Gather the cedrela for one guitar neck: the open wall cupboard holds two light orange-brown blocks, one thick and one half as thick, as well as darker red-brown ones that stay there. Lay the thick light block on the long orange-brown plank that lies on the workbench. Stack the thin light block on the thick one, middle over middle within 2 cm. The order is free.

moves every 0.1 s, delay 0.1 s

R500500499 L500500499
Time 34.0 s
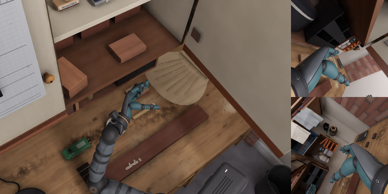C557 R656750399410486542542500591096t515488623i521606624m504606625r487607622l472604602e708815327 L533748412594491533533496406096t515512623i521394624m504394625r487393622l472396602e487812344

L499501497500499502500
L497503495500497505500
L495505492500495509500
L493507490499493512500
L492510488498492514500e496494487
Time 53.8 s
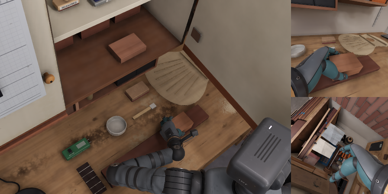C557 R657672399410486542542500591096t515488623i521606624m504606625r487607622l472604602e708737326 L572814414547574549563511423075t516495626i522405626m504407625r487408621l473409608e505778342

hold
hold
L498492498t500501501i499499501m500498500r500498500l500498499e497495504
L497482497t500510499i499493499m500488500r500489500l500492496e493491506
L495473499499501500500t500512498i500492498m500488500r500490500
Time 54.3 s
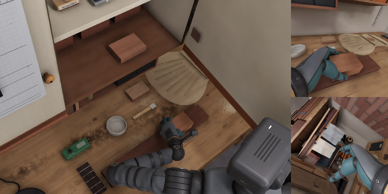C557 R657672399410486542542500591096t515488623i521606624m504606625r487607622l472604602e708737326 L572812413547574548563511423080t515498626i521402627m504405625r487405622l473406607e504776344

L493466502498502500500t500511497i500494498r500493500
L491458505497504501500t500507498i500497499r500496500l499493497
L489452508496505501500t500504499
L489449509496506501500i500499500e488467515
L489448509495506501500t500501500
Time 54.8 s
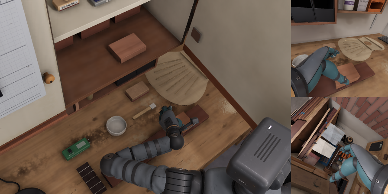C557 R657672399410486542542500591096t515488623i521606624m504606625r487607622l472604602e708737327 L568790416549577541558507419096t515511623i521395624m504394625r487393622l472396602e497762350

L490447506495505501500
L491447502496505501500
L492447497497504501500
L492447493497502500500
L492449489498501500500
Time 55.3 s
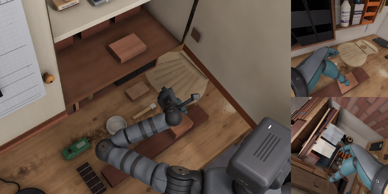C557 R657672399410486542542500591096t515488623i521606624m504606625r487607622l472604602e708737326 L563763419550581532551503414096t515512623i521395625m504394625r487393622l472396602e495751355

L493449486e502478512
L492449484
L491450482500500500500e503474510
Re499501503 L490451481500499501500e500467505
L488450482501498501500e499463499
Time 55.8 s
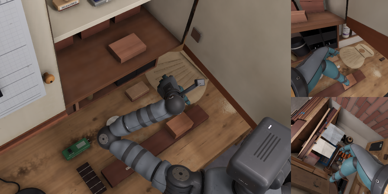C557 R657672399410486542542500591096t515488623i521606624m504606625r487607622l472604602e708737326 L558735411549581530550502414096t515512623i521396625m504394625r487393622l472396602e496738361

L484451484501497501500e498465495
L481452485501496501500e499466492
L476452489502495501500e499470490
L471454493502495502500e500472488
L466459498501495502500e499476486
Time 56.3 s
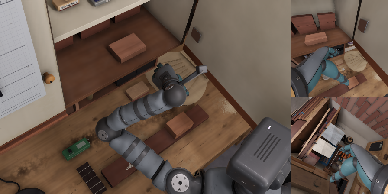C557 R657672399410486542542500591096t515488623i521606624m504606625r487607622l472604602e708737327 L548708404545582535556505417096t515512623i521396625m504394625r487393622l472396602e495719358

L462464503501494502500e499480486
L459471509501494502500e498485486
L457477513502495502500e499490490
L460484514502496502500e499497495
L465490513501496501500e500498498
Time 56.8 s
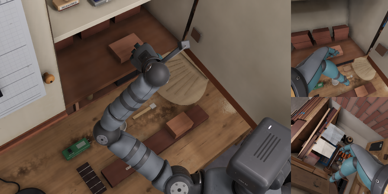C557 R657672399410486542542500591096t515488623i521606624m504606625r487607622l472604602e708737327 L527690409539583540563508423096t515512623i521396625m504394625r487393622l472396602e494709350

L473494511501497501500
L481497509
L488498506501499500500
L494499502501499500500
L498500500
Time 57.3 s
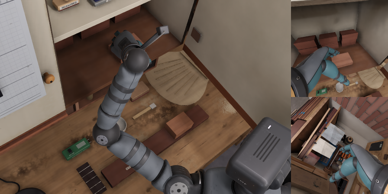C557 R656672399410486542542500591096t515488623i521606624m504606625r487607622l472604602e708737327 L513687416536583542566509426096t515512623i521396625m504394625r487393622l472396602e494708350

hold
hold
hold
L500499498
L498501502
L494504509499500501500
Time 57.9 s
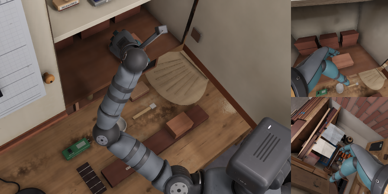C557 R656672399410486542542500591096t515488623i521606624m504606625r487607622l472604602e708737327 L512687416536583543567510426096t515512623i521396625m504394625r487393622l472396602e494708350

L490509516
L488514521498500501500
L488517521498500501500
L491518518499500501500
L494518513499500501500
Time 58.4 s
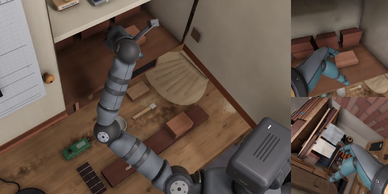C557 R656672399410486542542500591096t515488623i521606624m504606625r487607622l472604602e708737327 L507695428534585540566509426096t515512623i521396625m504394625r487393622l472396602e494711353

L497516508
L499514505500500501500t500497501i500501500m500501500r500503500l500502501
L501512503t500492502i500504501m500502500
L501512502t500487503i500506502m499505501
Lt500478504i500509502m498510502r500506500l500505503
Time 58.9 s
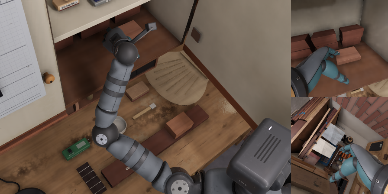C557 R657672398410486542542500591096t515488623i521606624m504606625r487607622l472604602e708737327 L506700430532585541566511426095t515507625i521401626m506392624r487396622l472397603e493714352

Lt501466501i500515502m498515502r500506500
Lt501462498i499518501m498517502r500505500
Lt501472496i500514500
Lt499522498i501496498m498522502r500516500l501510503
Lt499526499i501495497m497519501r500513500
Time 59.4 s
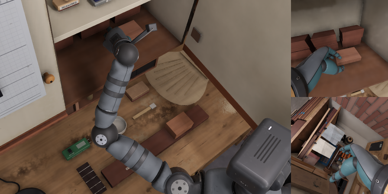C557 R657672399410486542542500591096t515488623i521606624m504606625r487607622l472604602e708737327 L506700431531585543566513426038t516463625i520422628m508399624r487403622l472402606e493715352

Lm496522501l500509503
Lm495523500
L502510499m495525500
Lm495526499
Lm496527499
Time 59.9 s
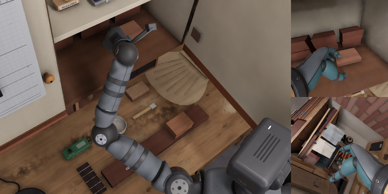C557 R656672399410486542542500591096t515488623i521606624m504606625r487607622l472604602e708737327 L505700432531585543566514426065t515491624i521416625m507406625r487415622l472413610e493715352

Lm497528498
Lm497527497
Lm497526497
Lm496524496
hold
